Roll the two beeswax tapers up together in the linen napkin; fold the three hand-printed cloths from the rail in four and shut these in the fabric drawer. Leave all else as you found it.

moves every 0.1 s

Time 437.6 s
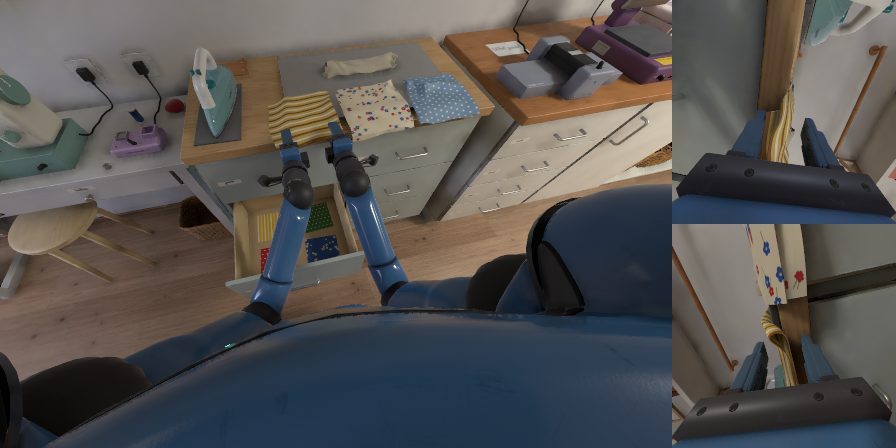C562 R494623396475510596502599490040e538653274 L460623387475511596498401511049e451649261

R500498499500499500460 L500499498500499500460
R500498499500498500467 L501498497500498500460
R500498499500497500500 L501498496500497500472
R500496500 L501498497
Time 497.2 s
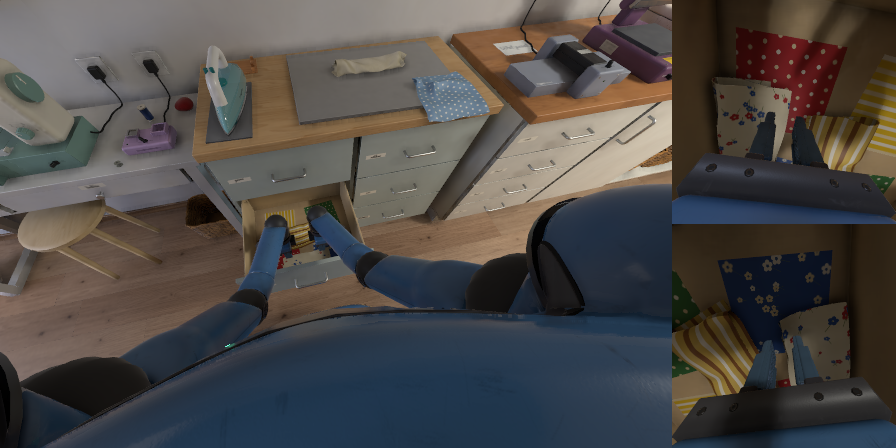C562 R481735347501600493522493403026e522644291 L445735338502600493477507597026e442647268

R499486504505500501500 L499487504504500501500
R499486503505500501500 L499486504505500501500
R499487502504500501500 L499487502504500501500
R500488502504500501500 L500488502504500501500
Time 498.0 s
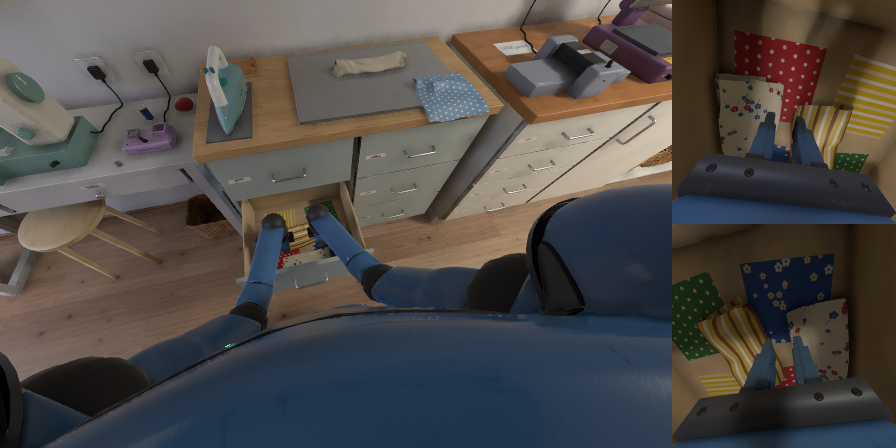C562 R480726348499600503523503403026e527648284 L445726340499600503477497597026e442651260

hold
R500491500501499500540 L501491501501500500540
R500481501502499501540 L501480502502499501540
R500473501504500501540 L501472502503500501540
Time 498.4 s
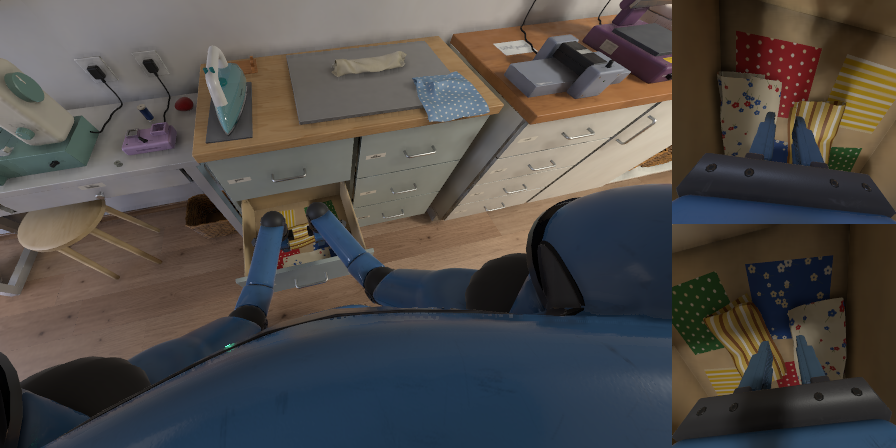C562 R480720349498600505523505403041e528649282 L445720340499600505476495597026e443651258

R500467501505500501540 L502467502505501501540
R500463501506500501540 L502463502506500502540
R500460502507500501527 L502460503507500502540
R501458502508500502500 L502458503508500502531
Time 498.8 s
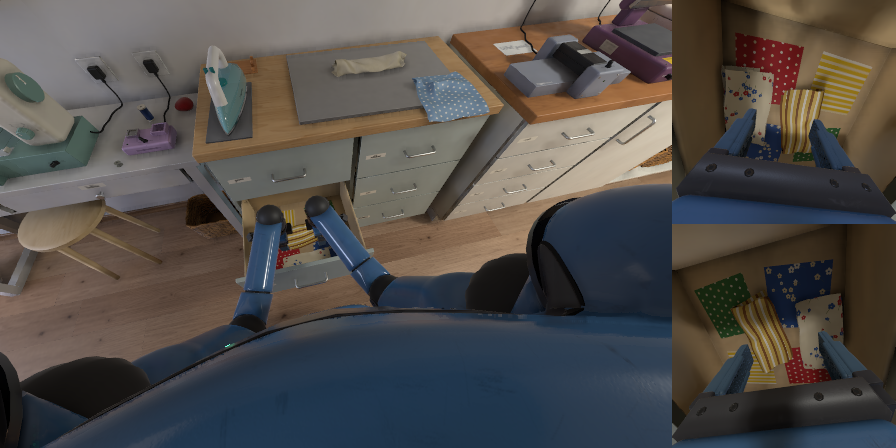C562 R480703349496599516523516404090e531651277 L446703341496599516477484596080e443652253

R502458502509500502500 L502458503509500502500
R502458503510500502500 L503458503511500502500
R502457504512500503500 L503457503512500503500
R502458503513500503500 L502458503512500503500
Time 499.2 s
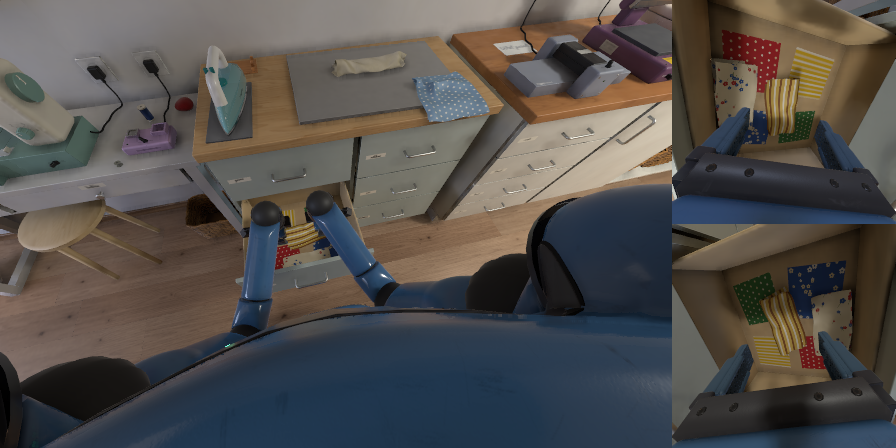C562 R481684351492594532522533408090e534653273 L447684342492594532478467592090e443653248

R502458503513500503500 L502459504513500503500
R502459505514500503500 L502459505514500504500
R502459507514500503500 L502459506514500504500
R502459507515500503500 L502459508515500503500
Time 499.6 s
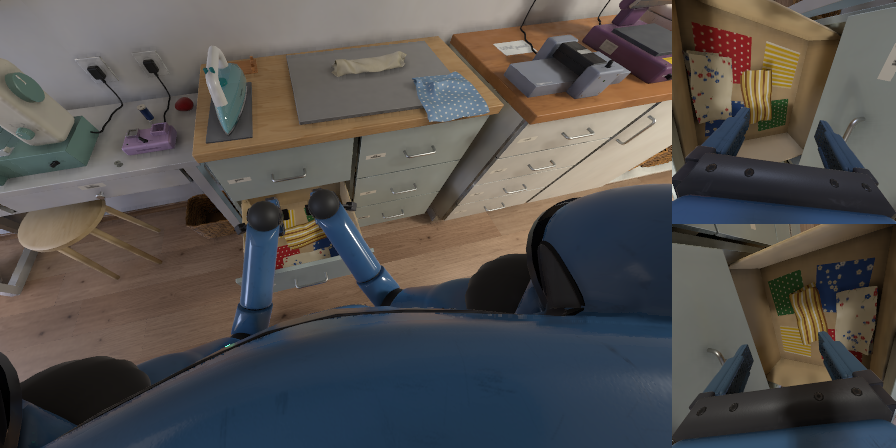C562 R482668353488586549520550416090e536653270 L448668344488586549480449584090e444654245

R502459508516500503500 L502459509516500503500
R502459510516500504500 L502459509516500504500
R501460512516500504500 L502460511516500504500
R501463512517501504500 L501462513516500504500
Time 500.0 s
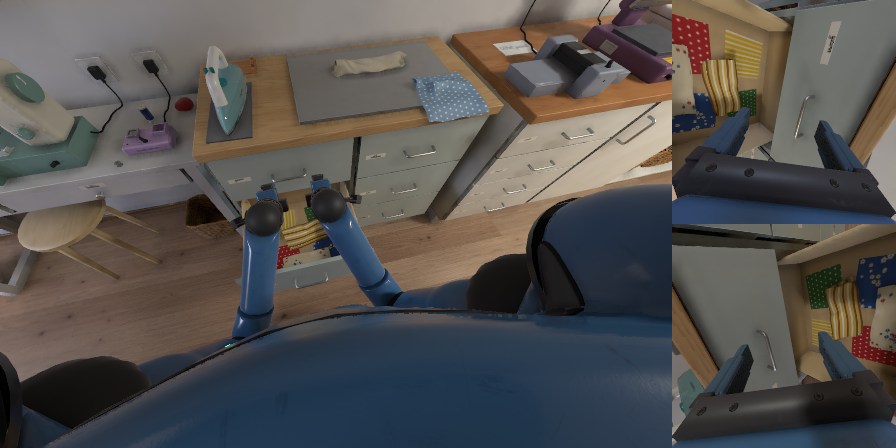C562 R483647358483569571516573433090e536654268 L448648349483569571484427567090e444654244

R501465513517501504500 L501464513517500504500
R501467514516500504500 L501467514517500504500
R501468515516500504500 L501470515516500504500
R501471518516500504500 L501471518516500504500
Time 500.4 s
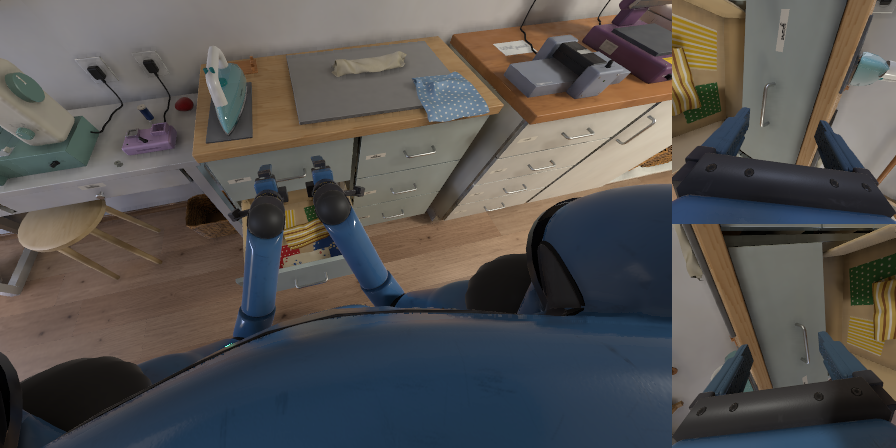C562 R484633364480548585511588453090e537654267 L449633356480548585489412546090e445654245

R501473520516500503500 L500473520516500504500
R500477520515500503500 L500477519514500503500
R500482518513500503500 L500481517512500503500
R500487513509500502500 L500486514510500502500
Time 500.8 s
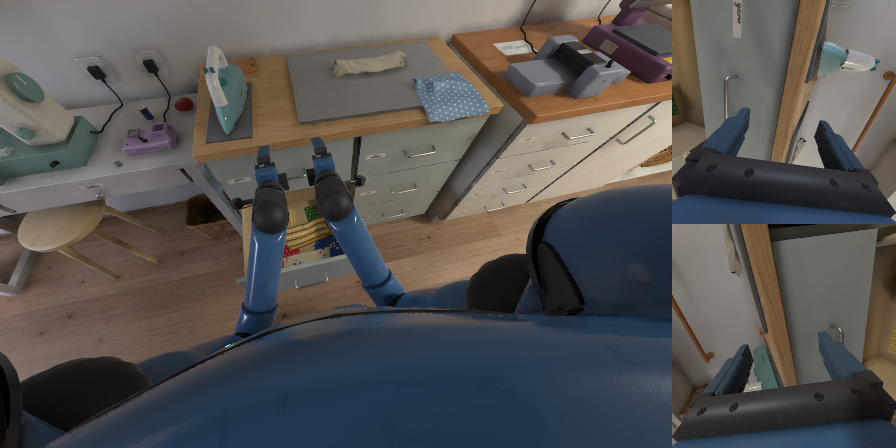C562 R484624372478528593507596472090e538654267 L449623364478528593494404528090e446654247

R500491509506500502500 L500492510507500502500
R500495505504500501500 L500496504
hold
L500499500
hold
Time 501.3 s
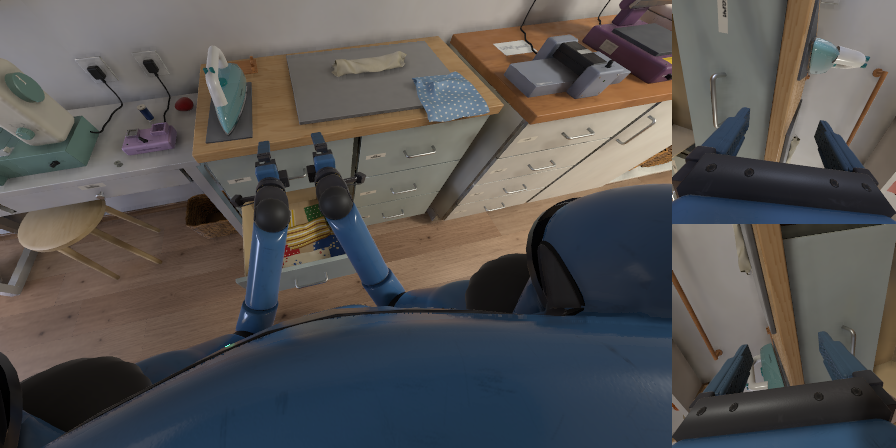C562 R484622374478524594506597477090e538654268 L449622366477524594495403524090e446654247

hold
hold
L499500500
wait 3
B500498500
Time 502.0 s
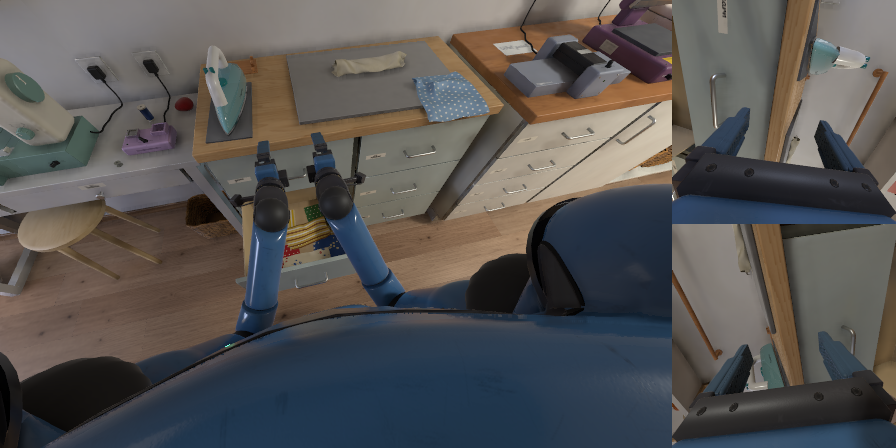C562 R484622374478524594506597477090e538654268 L449622366477524594495403524090e446654247

B500494500
B500488500
B500480500
B500473500
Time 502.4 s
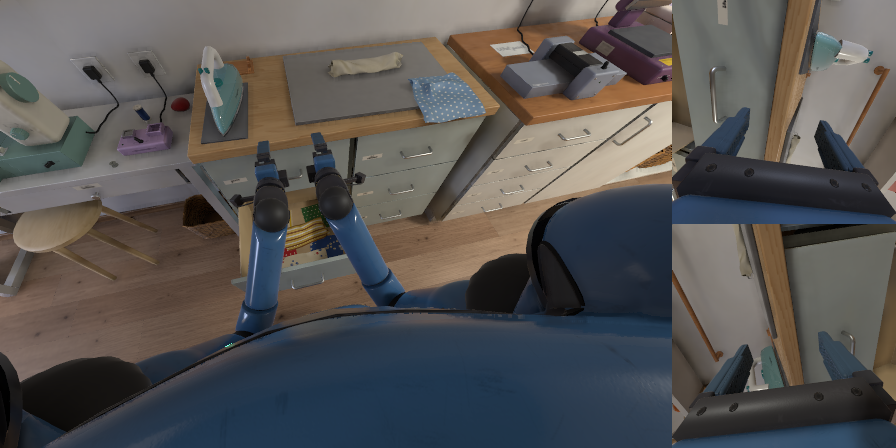C562 R484622374478524595506597477090e538654268 L449622366477524594494403524090e446654247

B500468500
B500463500
B500457500
B500452500
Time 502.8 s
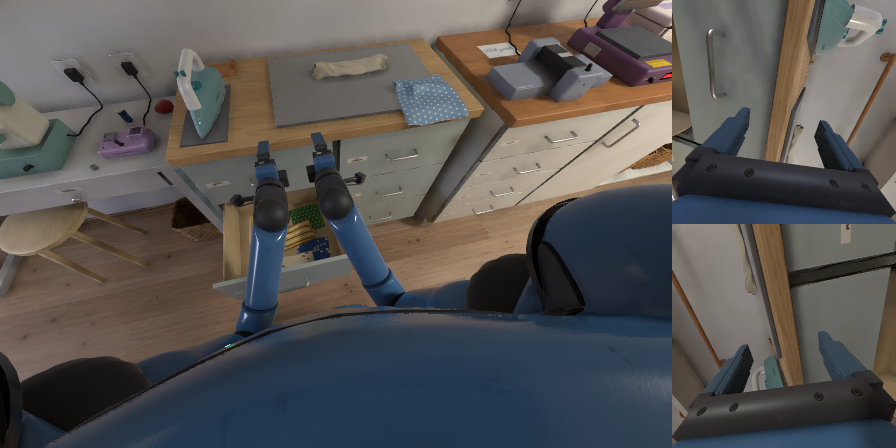C562 R484622374478524594506597477090e538654268 L449622366477524594495403524090e446654247

B499448500
B499444500
B500440500
B500438500
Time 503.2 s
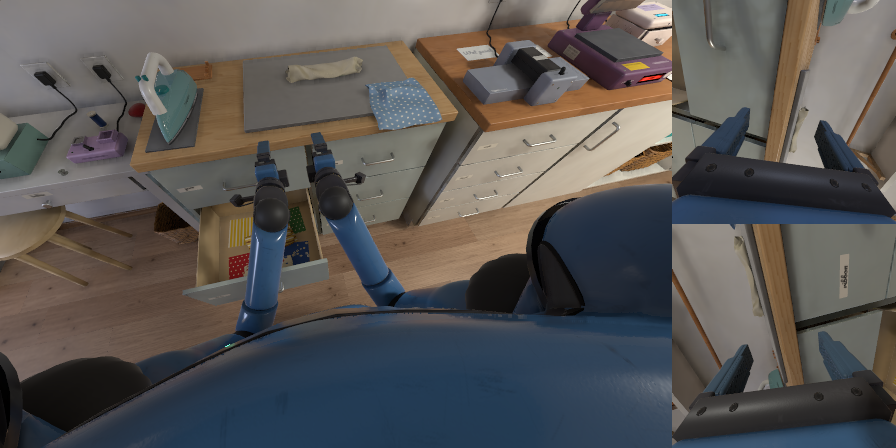C562 R484622374478524595506597477090e538654268 L449622366477524594495403524090e446654248

B500436500
B500435500
B500435500
B499435500
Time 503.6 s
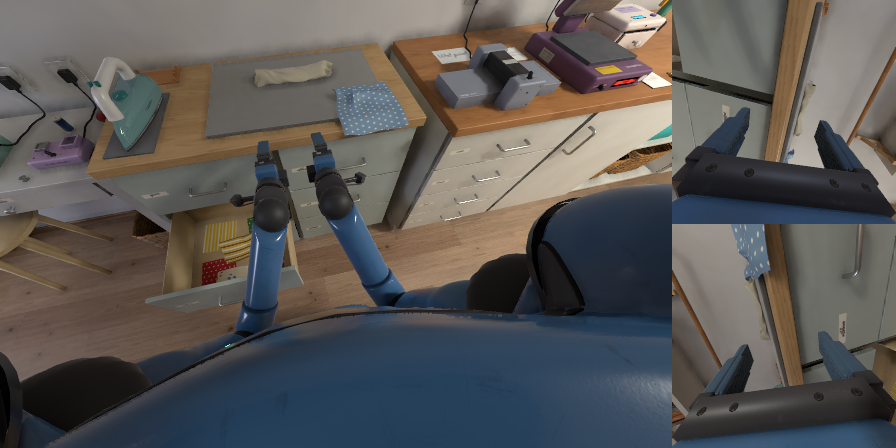C562 R484622374478524594506597477090e541654268 L449622366477524594495403524090e449654248

B500436500
B500437500
B500440500
B499442500
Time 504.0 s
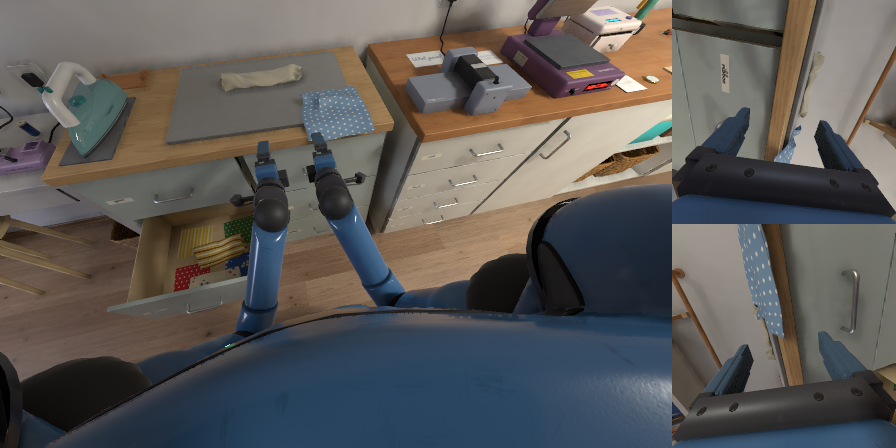C562 R484622374477524594506597477090e541654268 L449622366477524594495403524090e449654248

B500446500
B500450500
B500455500
B500460500
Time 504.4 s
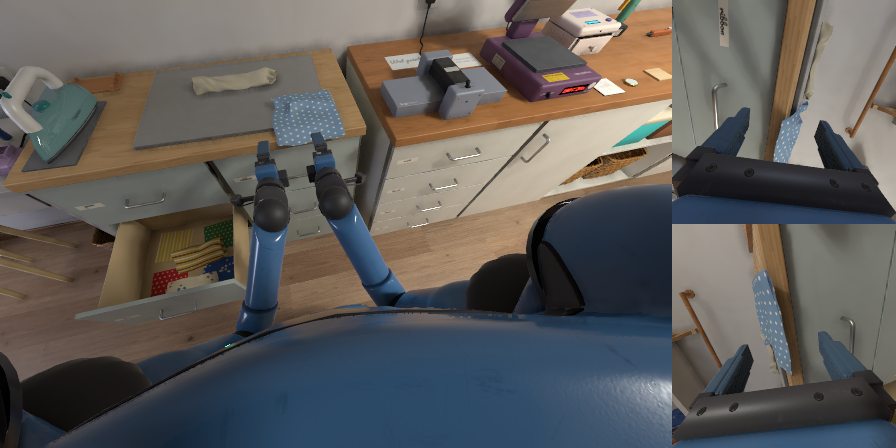C562 R483622374477524594506597477090e537654267 L448622366477524594495403524090e445654247

L499500499 B500466500
B500472500
B500478500
B500484499
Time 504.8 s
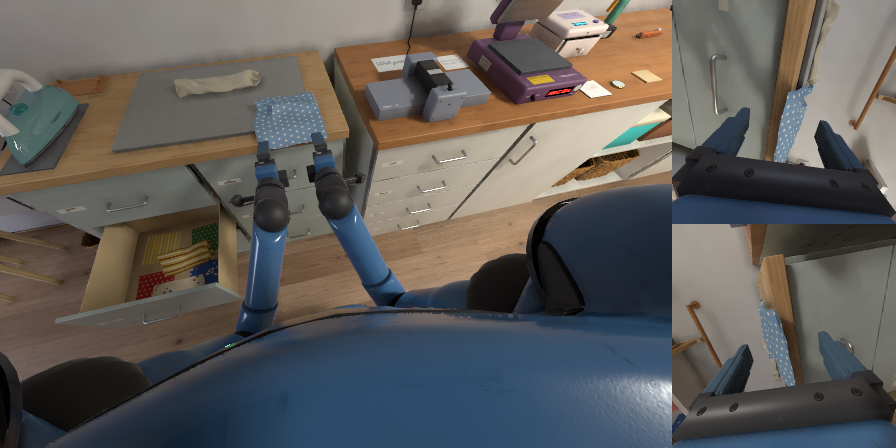C562 R483622374477524594506597477090e537654268 L448622366477524594495403524090e445654247

B500490500
hold
hold
R496500504502500500500 L497500504502500500500
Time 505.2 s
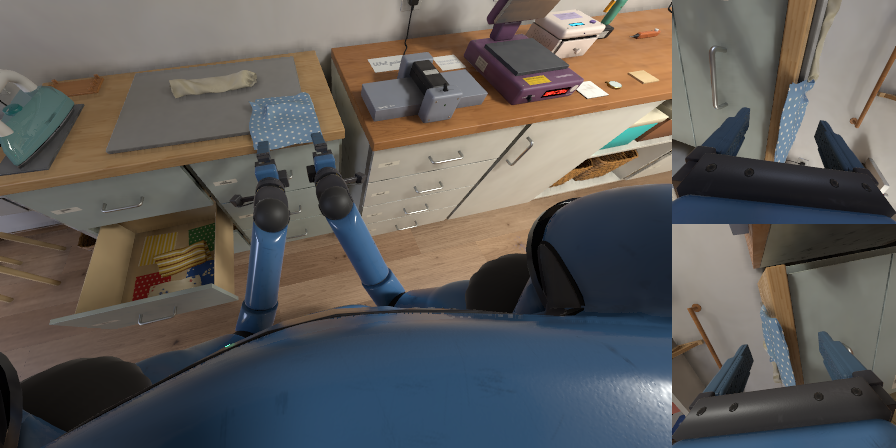C562 R483622374477524594506597477090e537654268 L448622366477524594495403524090e445654247

R495500509503500501500 L495500509504501500500
R494501515505501501500 L494500514505501501500
R492501518506500501500 L493501518506500502500
R492501520505500502500 L492501520506499501500
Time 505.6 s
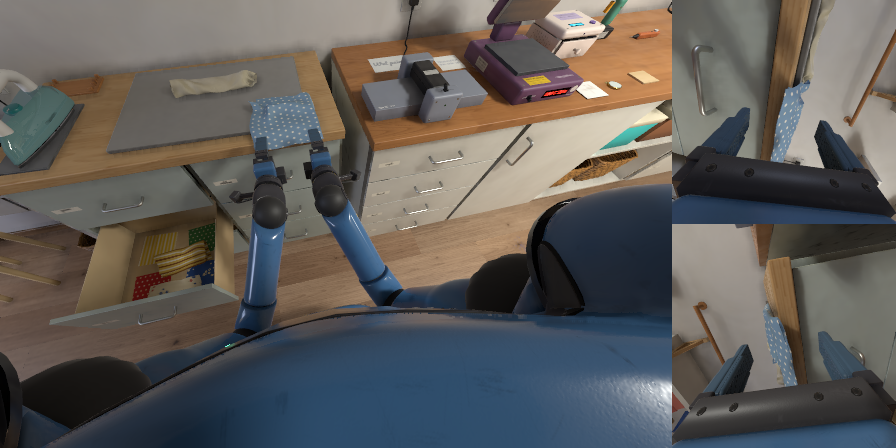C562 R480622380477517596504599484090e536653270 L446622372478517596496401516090e445653248

R494500521504500502500 L493501520504500501500
R495501521504500501500 L495501520503500501500
R496501519503500500500 L496500520503500500500
R497500514 L497500515
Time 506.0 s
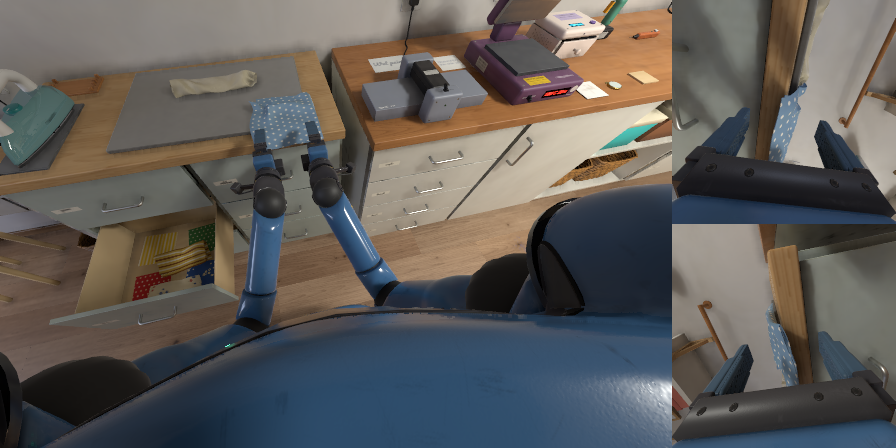C562 R478623390477511597503599489090e533652275 L443623381477511597497401511090e445652254

R498499509501500500500 L498500509
R499500504 L499500503
hold
hold
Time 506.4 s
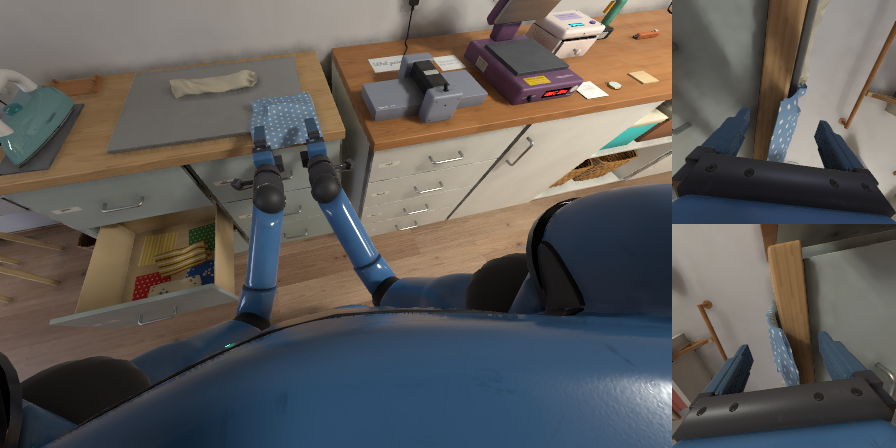C562 R478623392477510597503599490090e532652277 L443623384477511597497401511090e445652256

L500500500
hold
hold
hold
L501499500
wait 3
R501500500500500500460 L500500500501500501460
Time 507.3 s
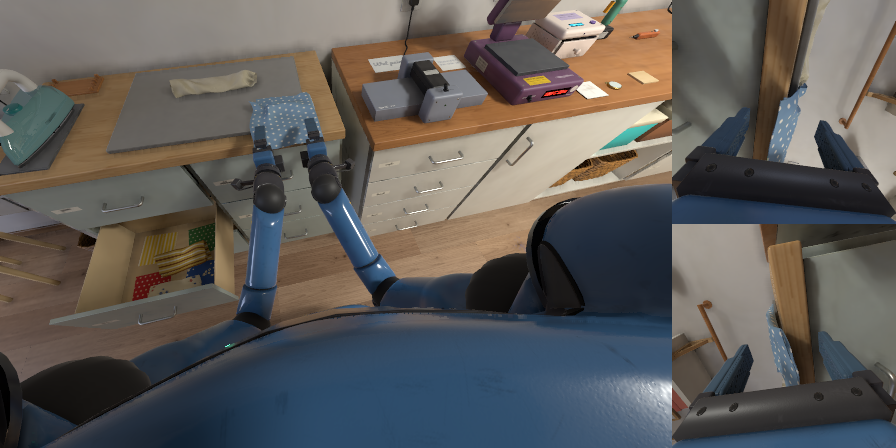C562 R478623392477510597503599490090e532652277 L443623384477511597497401511090e445652256

R502500500500499501460 L501500500501500501460
R501500500500499501460 L501500500500500501460
R500500500500500500460
R500499500500500500460
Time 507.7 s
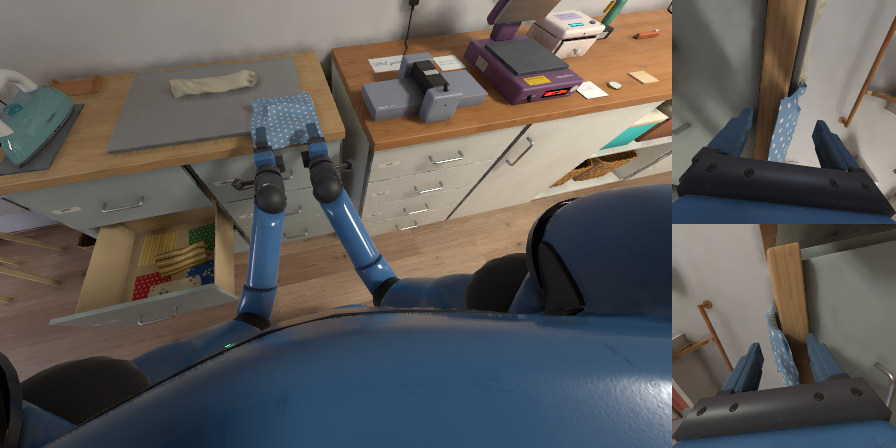C562 R478623392477510597502599490060e533652276 L443623384477510597498401510083e445652256

R500498499500500500460 L500499499500500500460
R500498499500500500460 L500498499500500500460
R500498499500500500460 L501497499500500500460
R501498499500500500464 L500498499500500500460
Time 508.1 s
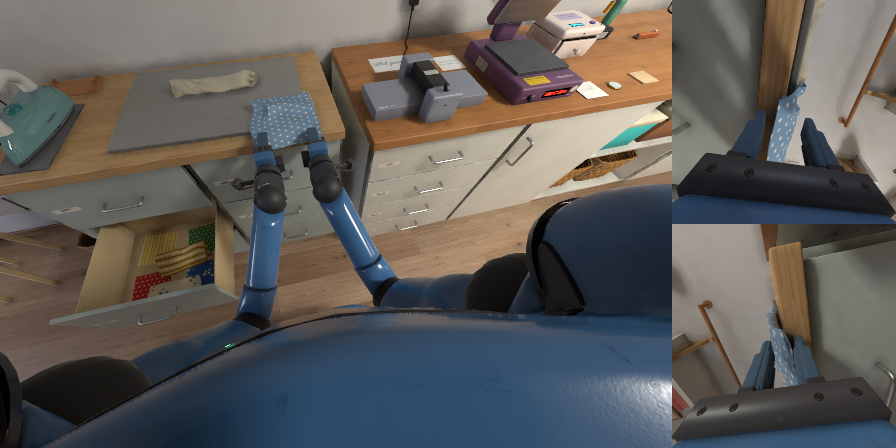C562 R478622392477510597502599490021e533652276 L443622384477510597498401510044e445652256

R500498499 L500499499500500500460
L500499499500500500470
hold
hold
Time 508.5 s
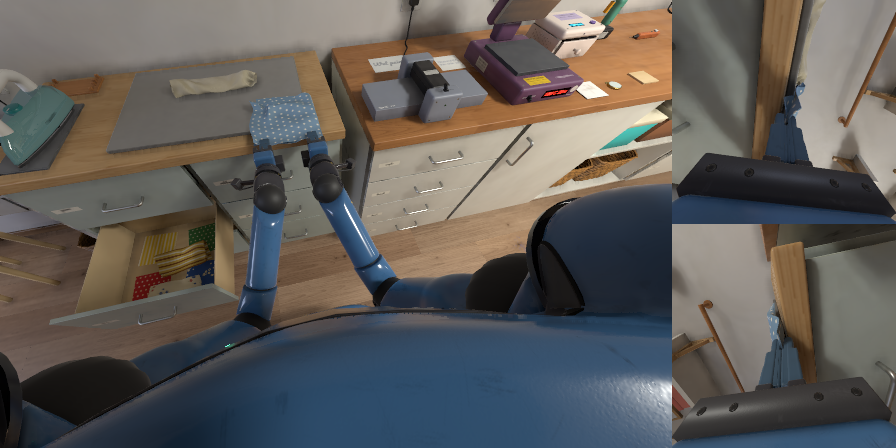C562 R478622392477510597502599490003e533652276 L443622383477510597498401510003e445652256

hold
hold
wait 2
R501493499 L500493500500500499500
R501485499 L500485500
